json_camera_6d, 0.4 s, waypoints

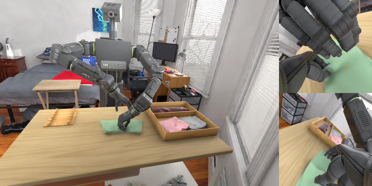R -99 102 844, -8 93 37, 99 2 16, 62, tips 12 2 104, 18 77 105, 3 76 105, -11 77 102, -23 77 91. L -90 197 795, -9 93 37, 99 4 16, 0, tips 14 -32 104, 18 -45 106, 4 -44 106, -11 -39 102, -23 -40 92. Base. Camera 499, 8 -93 -37
{"right": {"position": [-0.099, 0.102, 0.844], "rotation": [-0.144, -0.374, 0.916, 0.986, 0.023, 0.165], "gripper": 0.062, "thumb": [0.012, 0.002, 0.104], "index": [0.018, 0.077, 0.105], "middle": [0.003, 0.076, 0.105], "ring": [-0.011, 0.077, 0.102], "little": [-0.023, 0.077, 0.091]}, "left": {"position": [-0.090, 0.197, 0.795], "rotation": [-0.138, -0.377, 0.916, 0.986, 0.036, 0.163], "gripper": 0.000, "thumb": [0.014, -0.032, 0.104], "index": [0.018, -0.045, 0.106], "middle": [0.004, -0.044, 0.106], "ring": [-0.011, -0.039, 0.102], "little": [-0.023, -0.040, 0.092]}, "base": [0.000, 0.000, 0.000]}

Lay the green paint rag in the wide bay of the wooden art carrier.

{"right": {"position": [-0.100, 0.134, 0.851], "rotation": [-0.152, -0.340, 0.928, 0.986, 0.013, 0.167], "gripper": 0.062, "thumb": [0.013, 0.002, 0.104], "index": [0.017, 0.077, 0.105], "middle": [0.003, 0.077, 0.105], "ring": [-0.011, 0.077, 0.102], "little": [-0.023, 0.077, 0.091]}, "left": {"position": [-0.087, 0.163, 0.781], "rotation": [-0.139, -0.372, 0.918, 0.987, 0.017, 0.157], "gripper": 0.000, "thumb": [0.019, -0.070, 0.080], "index": [0.015, -0.020, 0.093], "middle": [0.004, -0.032, 0.099], "ring": [-0.011, -0.039, 0.102], "little": [-0.023, -0.040, 0.092]}, "base": [0.000, 0.000, 0.000]}
